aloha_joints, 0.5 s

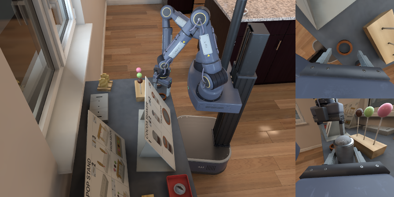R joints 17 61 8 123 95 54 -10, 381 24 53, 21 96 -17, 98 -22 0, 53. L joints -58 42 -54 125 24 34 48, 353 140 60, 0 0 -100, 85 -53 0, 84. Torso joints 490. Base. Camera 344 1258 1058, 6 -72 -69, -100 -9 0
[-1.005, 0.731, -0.948, 2.182, 0.420, 0.588, 0.836, 0.77, 0.291, 1.067, 0.148, 2.147, 1.650, 0.938, -0.171, 0.48, 0.490, 0.000, 0.000, 0.000]

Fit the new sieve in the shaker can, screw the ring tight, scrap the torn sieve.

[-0.988, 0.751, -0.932, 2.183, 0.443, 0.573, 0.848, 0.77, 0.290, 1.067, 0.146, 2.147, 1.650, 0.935, -0.169, 0.39, 0.490, 0.000, 0.000, -0.001]
